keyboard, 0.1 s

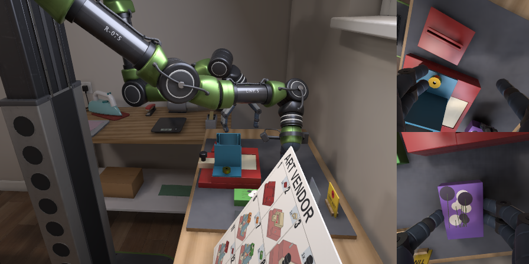R 246 457 741, 0 100 0, 18 0 98, 49, tips 0 -33 145, 12 33 146, -12 33 146. L 134 381 949, -1 100 0, 99 0 17, 94, tips 0 56 145, 12 -55 147, -12 -55 147. Base. Camera 506, -2 39 92, 100 5 0

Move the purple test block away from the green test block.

R> f3 s1 x15
